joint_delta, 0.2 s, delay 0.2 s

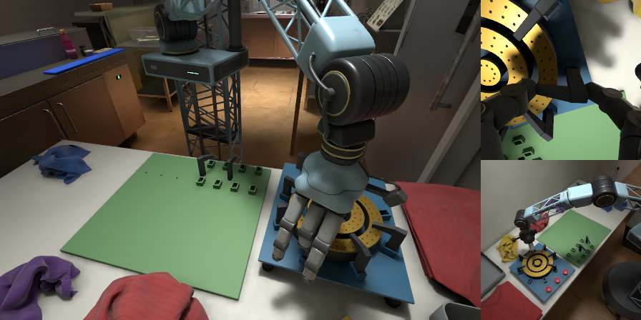R joints -62 63 -13 56 12 61 62, 565 731 143, 2 -1 -100, 98 -21 3, 54, tips 0 -40 176, 30 94 176, 0 37 178, -30 94 176. Torso joints 574. Camera 889 744 533, -70 -39 -60, -47 88 -3

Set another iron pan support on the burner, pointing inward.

R500505501503500491500485t500515497i500500500m500477494r500500500
